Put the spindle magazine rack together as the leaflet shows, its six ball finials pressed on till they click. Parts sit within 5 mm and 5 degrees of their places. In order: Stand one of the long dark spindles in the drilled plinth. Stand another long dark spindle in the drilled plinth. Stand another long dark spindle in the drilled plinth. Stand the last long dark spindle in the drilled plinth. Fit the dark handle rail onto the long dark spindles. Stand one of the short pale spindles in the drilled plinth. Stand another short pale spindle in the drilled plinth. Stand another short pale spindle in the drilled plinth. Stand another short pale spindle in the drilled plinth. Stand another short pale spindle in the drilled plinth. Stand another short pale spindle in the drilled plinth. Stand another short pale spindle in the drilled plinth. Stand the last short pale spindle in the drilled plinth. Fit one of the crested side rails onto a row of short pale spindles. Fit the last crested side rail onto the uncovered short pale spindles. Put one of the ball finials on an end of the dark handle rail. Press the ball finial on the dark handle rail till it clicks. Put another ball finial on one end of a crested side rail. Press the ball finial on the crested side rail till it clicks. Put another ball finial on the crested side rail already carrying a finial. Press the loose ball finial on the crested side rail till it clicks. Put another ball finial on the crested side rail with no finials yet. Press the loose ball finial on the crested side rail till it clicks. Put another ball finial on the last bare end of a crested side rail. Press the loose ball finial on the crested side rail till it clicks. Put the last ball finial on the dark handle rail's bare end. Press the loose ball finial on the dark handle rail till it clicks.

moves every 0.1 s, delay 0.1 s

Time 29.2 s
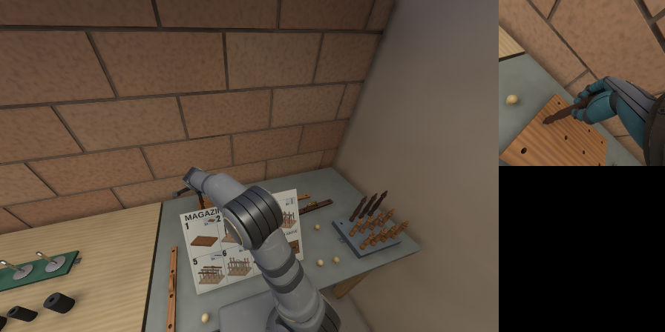C538 R444642379499600505472495596007t513531604i520551605m506549605e501568296

R501491501
R501487501
R501487500
R501490500
R501495500
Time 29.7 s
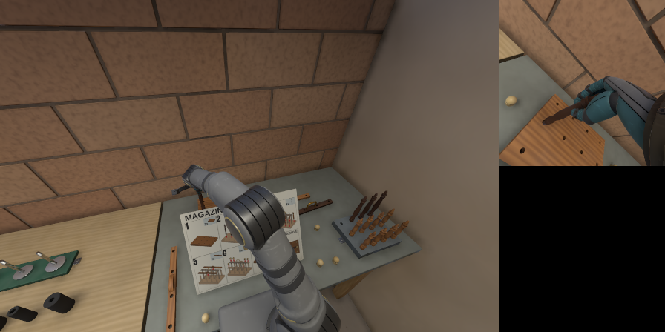C538 R444639379499600505472495596007t513531604i520551605m506549605e502567295

hold
R501500501
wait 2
R500501501
R499502501
R499505501
R499506501
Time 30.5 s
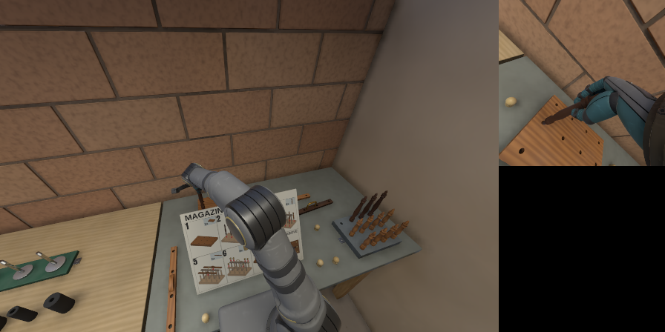C538 R444638380499600505472495596007t513531604i520551605m506549605e502567296

R500508501
R501508501
R501506500
hold
hold
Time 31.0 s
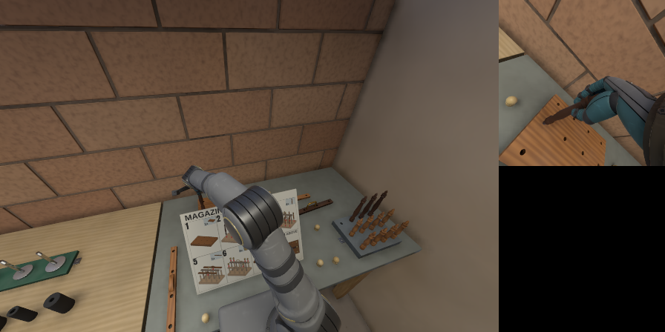C538 R444641380499600505472495596007t513531604i520551605m506549605e501568296

hold
R501495501
R501491501
hold
hold
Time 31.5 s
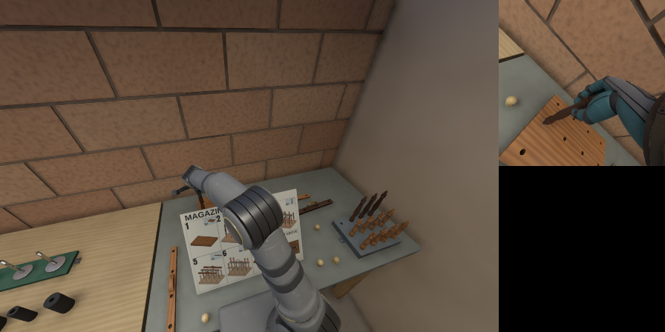C538 R444640380499600505472495596007t513531604i520551605m506549605e501568296

R501499500
hold
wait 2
R500499500
R500500500
R500503500
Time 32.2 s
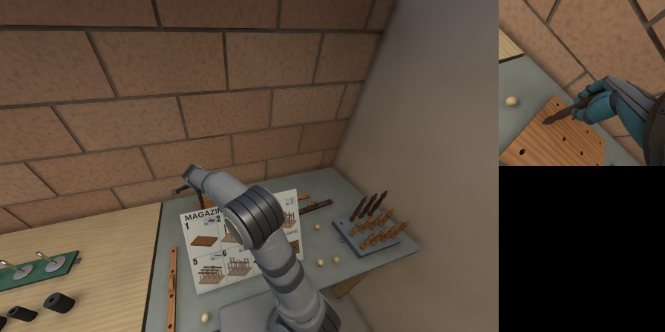C538 R444639380499600505472495596007t513531604i520551605m506549605e502568296

R500506500t499506499m499497499
R501506500
hold
hold
hold
